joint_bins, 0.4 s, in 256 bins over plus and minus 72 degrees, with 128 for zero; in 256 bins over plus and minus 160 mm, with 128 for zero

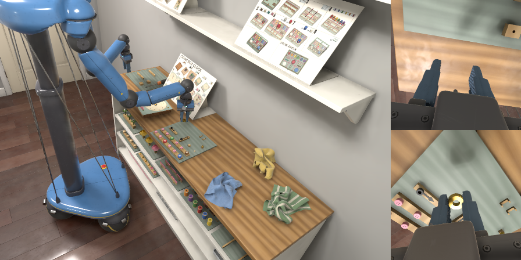R joints -3 23 80 0 -103 -74, 575 -187 890, 0 0 -100, 98 -21 0, 22. L joints 45 1 113 1 -110 -31, 336 472 904, 6 4 -100, 25 -97 -3, 44. Torso joints 730. Base. Camera 117 -1449 1862, 31 73 -61, 94 -32 10

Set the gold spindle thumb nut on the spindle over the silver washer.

110 122 137 128 125 118 0 128 128 128 128 128 128 120 128 128 128 128
